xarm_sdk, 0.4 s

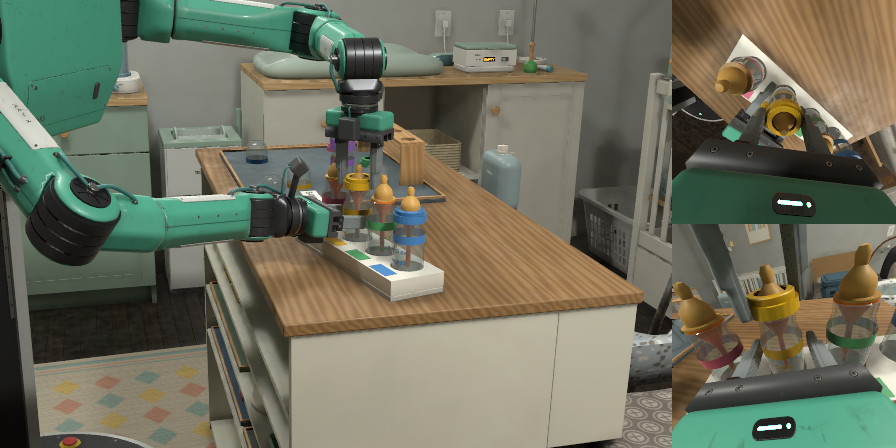R 624 153 914, 66 74 -13, 75 -66 1, 64. L 620 150 982, 1 0 -100, 98 -18 1, 53. Base. Camera 1116 -1316 1385, -33 90 -30, 94 35 1
right.set_servo_cartesian([623.6, 152.9, 914.5, 176.7, -82.3, 51.7])
right.set_gripper_position(496)
left.set_servo_cartesian([619.5, 149.8, 982.4, 179.7, -0.1, 79.4])
left.set_gripper_position(407)
base.move(0.0, 0.0, 0.0)

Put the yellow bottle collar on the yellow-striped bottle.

right.set_servo_cartesian([623.3, 152.9, 914.7, 176.4, -82.2, 51.9])
left.set_servo_cartesian([619.5, 150.1, 975.5, 179.6, -0.1, 79.4])
left.set_gripper_position(372)
